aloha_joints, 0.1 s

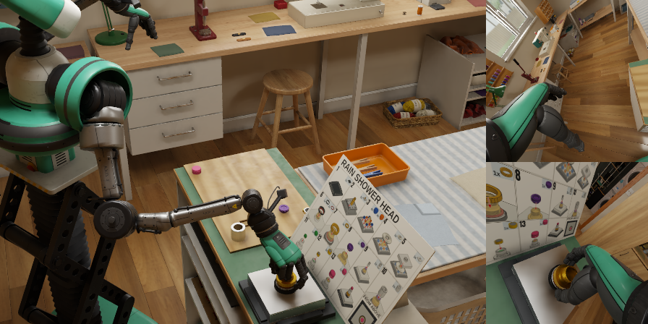R joints -30 24 59 100 13 -76 47, 125 -710 86, -1 2 -100, -2 -100 -2, 56, tips 15 11 125, 24 82 126, 6 83 126, -10 40 63, -21 39 58. L joints 77 36 -53 117 54 -108 62, 453 89 404, 0 0 -100, -100 0 0, 96, tips 15 12 123, 21 -106 124, 4 -106 125, -13 -107 122, -28 -104 102. Torso joints 389. Base. Camera -844 -1313 1189, 66 50 -56, 61 -80 0
[1.337, 0.620, -0.918, 2.039, 0.947, -1.883, 1.077, 1.00, 0.015, 0.012, 0.123, 0.021, -0.106, 0.124, 0.004, -0.106, 0.125, -0.013, -0.107, 0.122, -0.028, -0.104, 0.102, -0.516, 0.423, 1.033, 1.748, 0.220, -1.322, 0.815, 0.59, 0.015, 0.011, 0.125, 0.024, 0.082, 0.126, 0.006, 0.083, 0.126, -0.010, 0.040, 0.063, -0.021, 0.039, 0.058, 0.389, 0.000, 0.000, 0.000]

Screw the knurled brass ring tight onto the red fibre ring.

[1.338, 0.619, -0.918, 2.039, 0.947, -1.884, 1.077, 1.00, 0.015, 0.012, 0.123, 0.021, -0.106, 0.124, 0.004, -0.106, 0.125, -0.013, -0.107, 0.122, -0.028, -0.104, 0.102, -0.683, 0.435, 1.101, 1.719, 0.622, -1.064, 0.318, 0.59, 0.015, 0.010, 0.125, 0.023, 0.082, 0.126, 0.006, 0.083, 0.126, -0.010, 0.040, 0.065, -0.021, 0.039, 0.059, 0.389, 0.000, 0.000, 0.000]
